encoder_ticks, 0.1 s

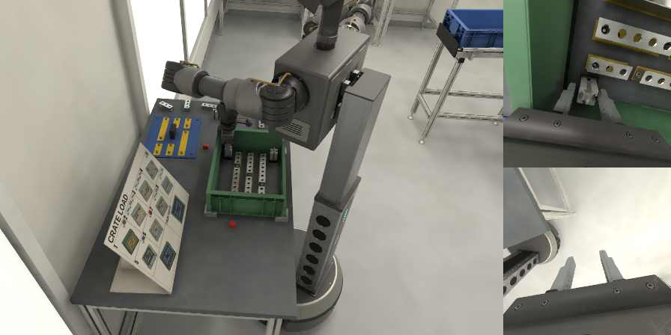R joints 98 85 -124 107 -64 -7 -91, 332 -570 110, 0 0 -100, 38 -93 0, 46. L joints 85 2 -123 111 -60 -16 45, 372 61 55, 0 0 -100, -48 87 0, 43. Torso joints 872. Base. Camera -317 1068 1096, 36 -63 -68, -85 -53 5
3160,3013,637,3270,1315,1966,1007,46,3019,2072,644,3305,1369,1869,2554,43,872,0,0,2048

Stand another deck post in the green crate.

3160,3014,637,3270,1316,1966,1007,46,3025,2075,648,3312,1366,1874,2558,43,872,0,0,2048
